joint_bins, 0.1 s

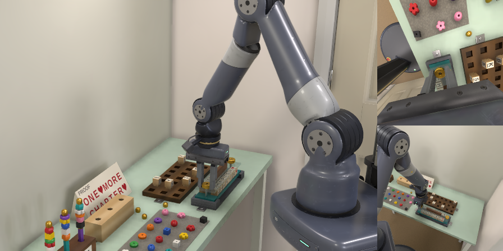R joints 65 43 107 0 30 73, 216 -332 66, 0 0 -100, 67 -74 0, 24. Torso joints 532. Base. Camera 940 1095 836, -40 -85 -35, -91 42 2

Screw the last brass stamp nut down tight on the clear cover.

128 128 128 128 128 174 1 128 128 128 128
